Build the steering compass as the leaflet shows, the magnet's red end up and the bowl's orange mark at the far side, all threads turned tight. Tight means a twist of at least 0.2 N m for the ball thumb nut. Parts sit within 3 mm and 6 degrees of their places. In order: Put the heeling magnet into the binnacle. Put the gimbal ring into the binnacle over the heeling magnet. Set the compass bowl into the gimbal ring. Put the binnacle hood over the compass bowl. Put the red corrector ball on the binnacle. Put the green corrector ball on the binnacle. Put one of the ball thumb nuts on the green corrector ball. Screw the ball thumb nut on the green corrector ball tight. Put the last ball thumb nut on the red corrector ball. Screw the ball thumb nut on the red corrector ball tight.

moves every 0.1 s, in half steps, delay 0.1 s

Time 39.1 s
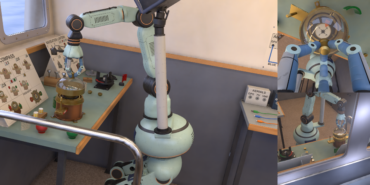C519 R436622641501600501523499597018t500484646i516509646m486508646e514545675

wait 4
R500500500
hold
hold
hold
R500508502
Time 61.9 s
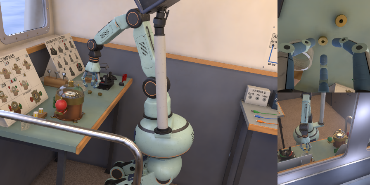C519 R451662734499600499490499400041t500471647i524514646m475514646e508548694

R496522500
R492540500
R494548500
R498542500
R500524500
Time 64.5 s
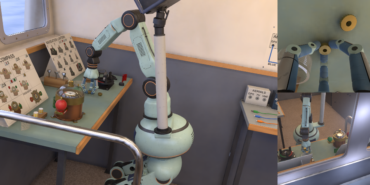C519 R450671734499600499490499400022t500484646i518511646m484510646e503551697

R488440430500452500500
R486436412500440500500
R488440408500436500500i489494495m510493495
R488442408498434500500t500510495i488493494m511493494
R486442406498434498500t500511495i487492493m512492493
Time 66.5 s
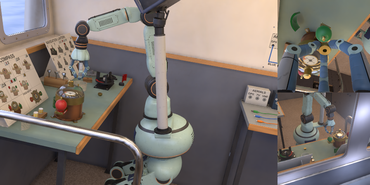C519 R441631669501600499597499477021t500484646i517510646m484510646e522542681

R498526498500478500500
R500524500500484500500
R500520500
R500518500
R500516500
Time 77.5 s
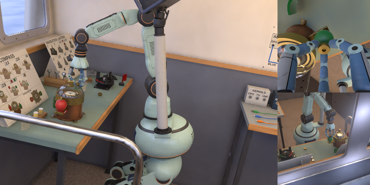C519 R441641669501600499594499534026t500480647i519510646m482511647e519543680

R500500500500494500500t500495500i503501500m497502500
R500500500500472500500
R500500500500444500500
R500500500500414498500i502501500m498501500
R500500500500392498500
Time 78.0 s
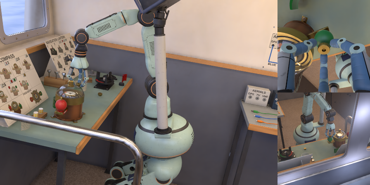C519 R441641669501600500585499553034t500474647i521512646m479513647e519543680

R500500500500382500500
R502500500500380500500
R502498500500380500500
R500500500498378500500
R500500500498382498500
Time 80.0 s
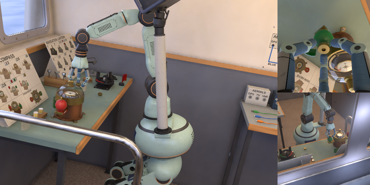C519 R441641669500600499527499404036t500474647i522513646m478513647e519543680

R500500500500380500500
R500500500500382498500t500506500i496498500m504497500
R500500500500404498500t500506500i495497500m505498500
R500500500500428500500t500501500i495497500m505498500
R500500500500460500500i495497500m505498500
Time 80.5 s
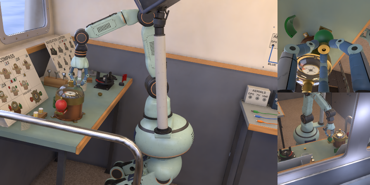C519 R441641669501600499597499476025t500480647i518510647m482510647e519543680

Rt500505498i496498498m504498498
Rt500510496i492495495m508496495
Rt500514494i487491492m513493492
R500500500500504500500i486490492m514492492
R502500500500528500500
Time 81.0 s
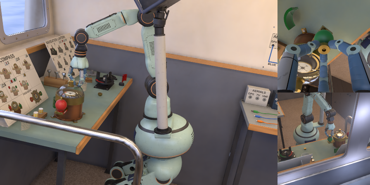C519 R441641669501600500600499494021t500482647i516510647m483509646e518543680

R502500500500556502500
R500498500500586502500
R500498500500606500500i486492492
R500500500500618500500
R500500500500618500500
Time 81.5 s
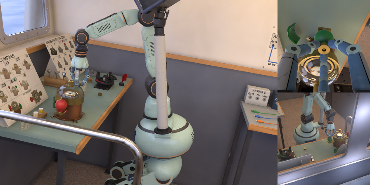C519 R441641669500600499578499438021t500482647i517509647m484510646e519543680

R502498500500620500500
R500498500500622500500
R500500498502618500500
R500500498502620502500m512491494
R500498498500622502500
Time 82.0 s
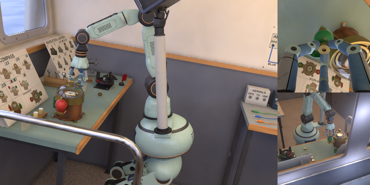C519 R441641669499600499479499402021t500482647i516509646m484509646e519543680

R500498500500622502500
R500500500500620500500
R500500500500618500500
R498500500500620500500
R498500500500620502500
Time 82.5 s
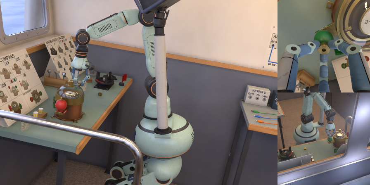C519 R441641669499600501403499477021t500482647i516509646m484509646e520543680

R500498500500618502500
R500498500500620500500
R498500500500622500500
R500500500502622502500
R500500500502620502500
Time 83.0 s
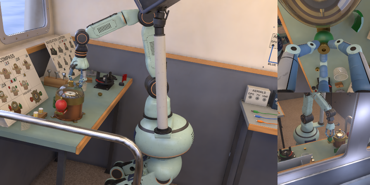C519 R441641669500600501437500578021t500482647i516509646m484509646e519543680

R500500500500618500500
R500500500500620500500
R500500500502620502500
R500500500502622502500
R500500500500616500500t500509496i490494495m509494495
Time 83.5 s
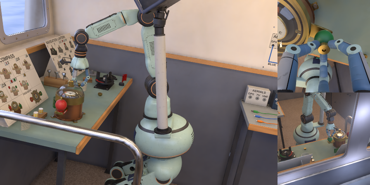C519 R441641669501600501543499590021t500482647i516509646m484509646e518543680

R500500500500598500500t500503499i496498499m503498499
R500498500500572500500t500499500i501500500m499500500
R500498500500540500500t500497500i503501500m497501500
R500500500t500497500i502502500m497501500
hold
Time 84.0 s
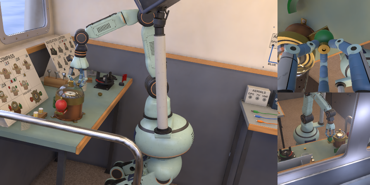C519 R441641669501600499594499535025t500480647i518510647m482510647e518543680

Rt500498500i500501500
R500500500500496500500t500495500i503502500m497502500
R500500500500474500500
R500500500500444500500
R500500500500414500500
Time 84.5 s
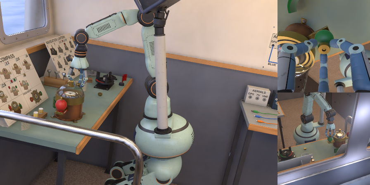C519 R441641669501600500591499542033t500475647i521512647m479512647e518543680

R500500500500394500500
R500500500500384500500
R500500500500380500500
R500500500500380498500
R500500500500380498500
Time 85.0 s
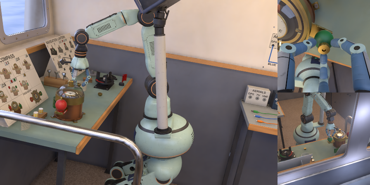C519 R441641669501600501517499598036t500473647i522513647m478512647e519543680

R500500500498382500500
R500500500498378500500
R500500500500382498500
R500500500500380498500
R500500500500380498500
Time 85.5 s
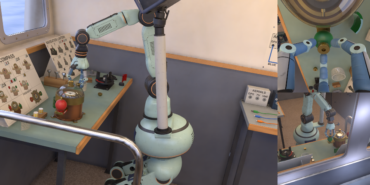C519 R441641669499600501419499558036t500473647i522513647m478513647e519543680

R500500500498382500500
R500500500498382500500
R500500502500378500500
R500500500500378500500
R500500500500382498500
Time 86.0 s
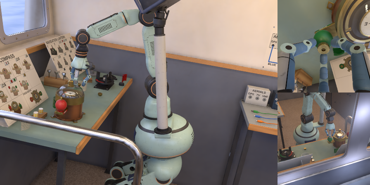C519 R441641669498600500413499452036t500473647i522513647m478513647e520543680

R500500500500382498500
R500500500500378500500
R500500500500378500500
R500500500500380500500
R500500500500380498500
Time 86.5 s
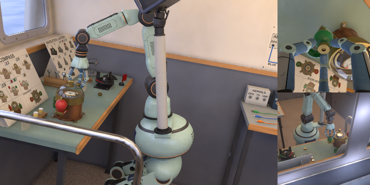C519 R441641669499600499505499400036t500473647i522513647m478513647e520543680

R500500500500382498500t500507500i495497500m505497500
R500500500500380500500
R500500500498384500500t500507500
R500500500498404500500t500507500i495497500m505497500
R500500500500430500500t500502499i499499500m505497500
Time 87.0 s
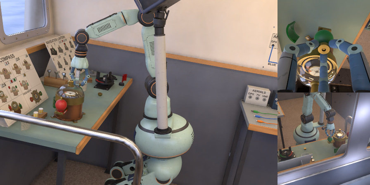C519 R441641669501600499592499461026t500479647i518511647m482510647e519543680

R500500500500460500500t500504498i495497498m505498498
R500500500500486500500t500508495i490494494m510496494
Rt500511495i487492493m513495493
hold
R502498500500504500500m513495494
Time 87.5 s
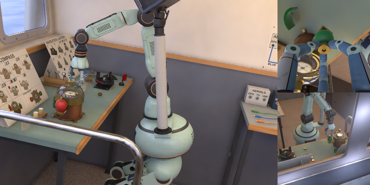C519 R441641669501600499600499493022t500482646i516510647m483509647e518543680

R502498500500528500500i488492494
R500500500500556500500m514494493
R500500500500586500500t500511495i486492493
R502498500500608500500
R502498500502620500500
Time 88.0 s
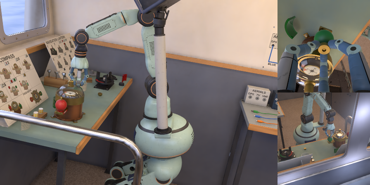C519 R441641669501600499590499457021t500482647i517509647m484509646e519543680

R502500500502620500500m513493493
R500500500500618502500
R500498500500618502500
R500498500500620500500
R500500498500618500500
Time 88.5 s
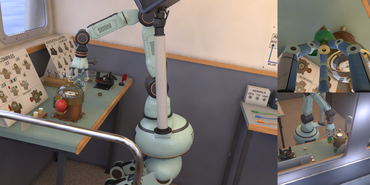C519 R441641669499600499500499400021t500482647i517509647m484509646e520543680

R500500498500620500500
R500498498500620500500
R500498498500620500500
R500500498502620502500
R500500500502620502500
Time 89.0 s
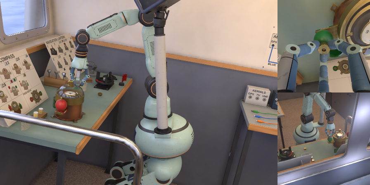C519 R441641669499600500410499456021t500482647i516509647m484509646e519543680

R500498500500618500500
R498498500500620500500
R498500500500620502500
R500500500502620502500i485493492
R498498500500618500500
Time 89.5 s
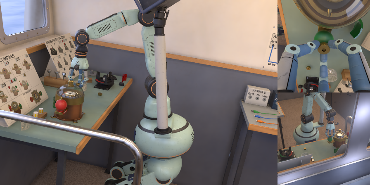C519 R441642669500600501422499562021t500482647i516509646m484509646e519543680

R498498500500620500500
R500498500502620502500
R500500500502620502500
R500500500500618500500
R500498500500620500500
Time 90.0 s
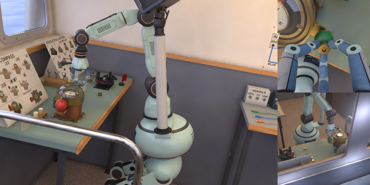C519 R441642669501600501532499595021t500482646i516510646m484509646e518543680

R500498500502616500500t500508497i489494495m511495495
R500498500502596500500t500503499i496498498m504498498
R500500500500574500500t500499500i501501500m499500500
R500500502500540502500t500497500i502502500m497501500
R500500502500514500500
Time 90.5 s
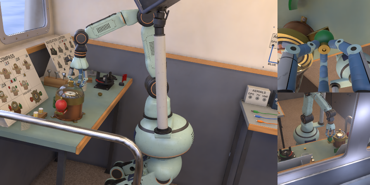C519 R441642669502600500592499540023t500481647i517510647m483510647e518543680

hold
R500500500
R500500498500494500500t500496500i503502500m497502500
R500500498500472500500i504501500
R500500500500446500500t500496500m497502500
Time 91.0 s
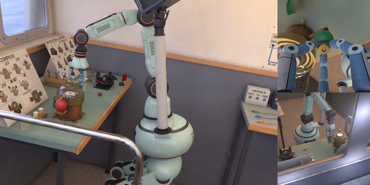C519 R441641669501600499594499535029t500478647i519512647m481511646e518543680

R500500500500418500500
R500500500500398500500
R500500500500390500500
R500500500500390500500
R500500500498390500500
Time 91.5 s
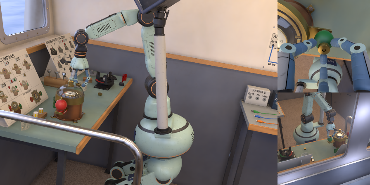C519 R441641669501600501542499591036t500474647i522513647m478512646e518543680

R500500500498388498500
R500500502500390498500
R500500500500388500500
R502500500500388500500
R502500500500388500500
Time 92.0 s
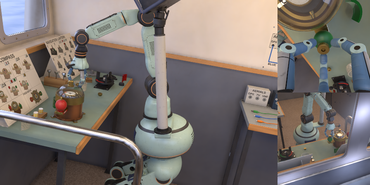C519 R441642669500600501443499582036t500474647i522513647m478513646e519543680

R500500500500386498500
R498500500500390498500
R498500500498388498500
R500500500498390498500
R500500500500386500500
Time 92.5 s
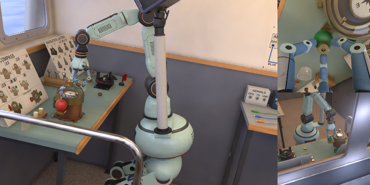C519 R441641669499600501400499492036t500474647i522513647m478513646e519543680

R500500500500386500500
R500500500500388500500
R500500500500390500500t500506500i495498500m504498500
R500500500500388498500
R500500500500390498500i495498500m504498500
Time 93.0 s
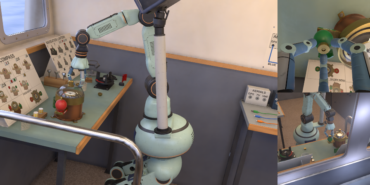C519 R441641669499600499457499410034t500475647i522512647m478512646e520543680

R500500500500408500500t500506500i495497500m504498500
R500500500500430500500t500501500i495497500m504498500
R500500500500462500500i500499499m504498500
Rt500504498i496497498m503498499
R500500500t500509496i491493495m508496496
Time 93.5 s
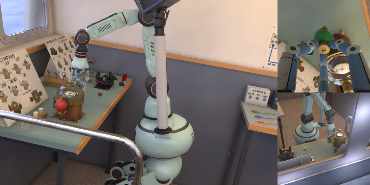C519 R441641669500600499529499404025t500479647i517511648m483510647e519543680

R500500500500500500500t500513494i486490492m512493493
Rt500510496i489492494m509495495
R500498500500504500500i490492495
R500498500500528500500m508496496
R500500500500554500500
R500500500500578500500
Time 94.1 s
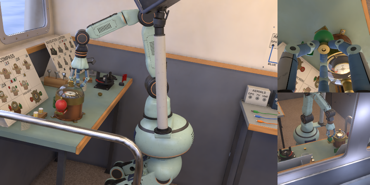C519 R441642669500600499517499401022t500481647i517510647m484509646e519543680

R500498500500594500500
R502498500500600502500i489492494m509494495
R502500500500600502500t500511496i487492494m510493495
R500500500500598500500t500512495i486491493m511493494
R500500500500598500500i485491492m512492493
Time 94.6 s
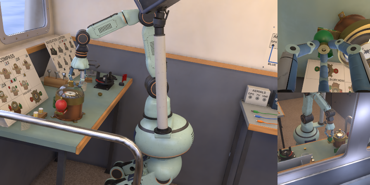C519 R441642669498600500442499419022t500481647i517510647m484510646e520543680

R500500498500598500500i486490492
R500498498500602500500
R500500500500602500500
R500500500502600502500
R500498500502584502500
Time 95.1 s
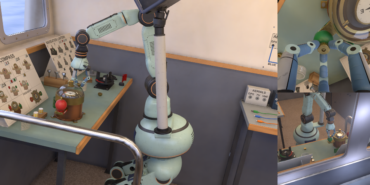C519 R441642669499600501400499508022t500481647i516510647m484509646e519543680

R500498500500570500500
R500500500500558500500
R500498500500550500500t500509496i491492495m508495496
R500498500500548500500
R500500500500546500500
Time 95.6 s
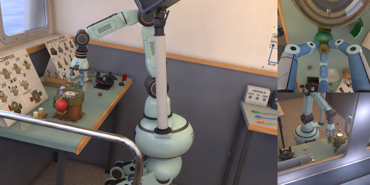C519 R441642669500600501419499559022t500481647i516510647m484509646e519543680

R500500500500546502500i490493495
R500498500500548502500
R500498500500546500500
R498500500500546500500i488496494m508492495
R498500500502546500500i487496494
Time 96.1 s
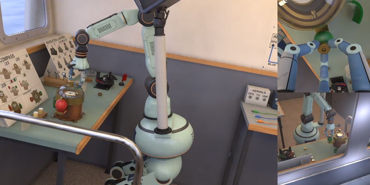C519 R441642669500600501452499588022t500481647i518508647m485511646e519543680

R500498500502546500500t500510496m508491495
R500498500500546500500i486497495
R500498500500544500500t500511495i485496494m509489494
R500498500500534500500t500512495i484496493m510488493
R500500500500494500500i483497493
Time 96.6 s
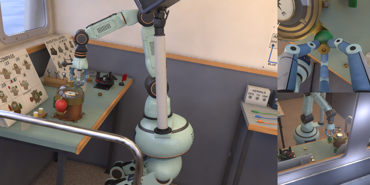C519 R441642669501600501496499600021t500482647i517507647m485511646e518543680

hold
Rm510488493
hold
hold
R500500500500504500500
R500500500500508500500t501518491i476492486m518483487
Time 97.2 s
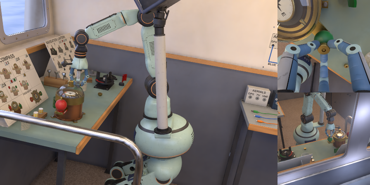C519 R441642669501600501490499599021t500482647i516508647m484510646e518543680

R502500500500518500500t501526485i467487477m527478478
R502500500500530500500m528478477
R500498502500538500500i466487477
R500498502500538500500t501525485
R500498500500538500500t501525485i466488477m527477478
